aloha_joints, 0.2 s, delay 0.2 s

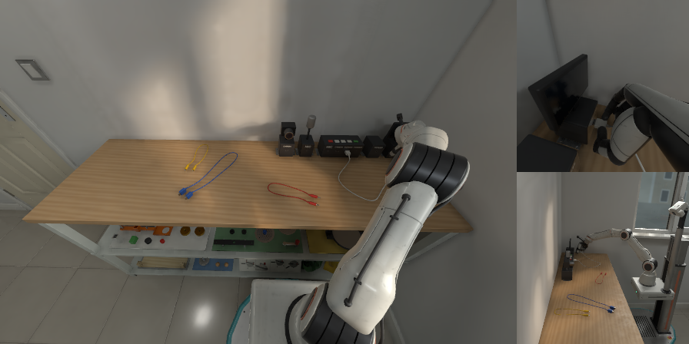R joints 36 42 69 -45 35 82, 734 -530 37, 48 -3 -88, -4 -100 1, 4, tips 24 50 154, 26 87 156, 9 64 89, -14 62 79, -31 60 72. Torso joints 365. Base. Camera 22 157 614, 71 2 -71, 3 -100 0
[0.627, 0.736, 1.212, -0.787, 0.605, 1.438, 0.03, 0.024, 0.050, 0.154, 0.026, 0.087, 0.156, 0.009, 0.064, 0.089, -0.014, 0.062, 0.079, -0.031, 0.060, 0.072, 0.365, 0.000, 0.000, 0.000]

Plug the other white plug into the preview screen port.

[0.613, 0.757, 1.184, -0.815, 0.620, 1.475, 0.00, 0.028, 0.070, 0.144, 0.029, 0.066, 0.146, 0.009, 0.064, 0.089, -0.014, 0.062, 0.079, -0.031, 0.060, 0.072, 0.365, 0.000, 0.000, 0.000]
